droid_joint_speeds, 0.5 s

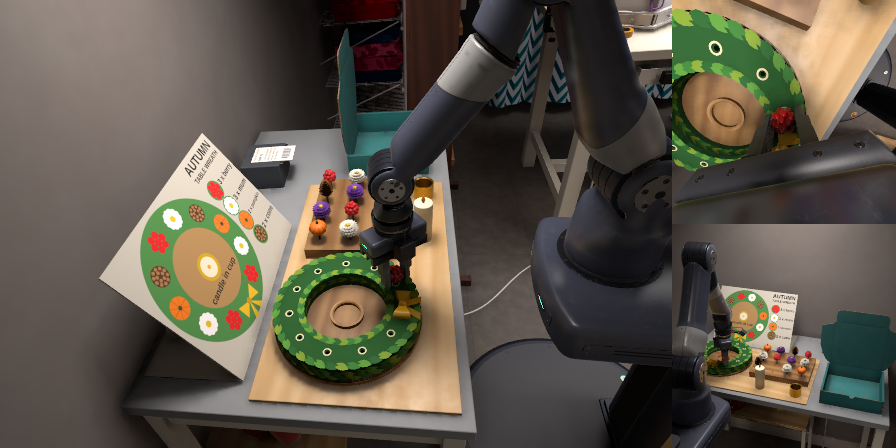R joints -9 36 106 0 38 61, 429 58 77, -1 0 -100, -79 -62 0, 31. Torso joints 517. Base. Camera 368 629 695, 21 -74 -64, -98 -17 -12

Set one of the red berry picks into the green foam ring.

[0.00, 0.01, 0.00, -0.01, 0.00, 0.00, 0.61, 0.000, 0.000, 0.000, 0.000]
